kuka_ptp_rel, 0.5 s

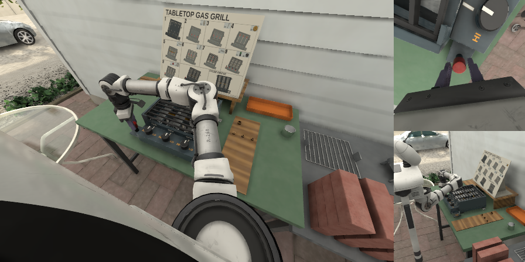R joints -20 99 -95 82 -81 87 155, 529 513 931, 0 0 -100, -81 -59 0, 38. Torso joints 637. Base. Head 24 50. Camera 240 31 1424, 59 26 -77, 41 -91 0

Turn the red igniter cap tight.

PTP_REL {A1 0.13, A2 -2.17, A3 2.64, A4 0.11, A5 -2.65, A6 2.26, A7 -61.68}
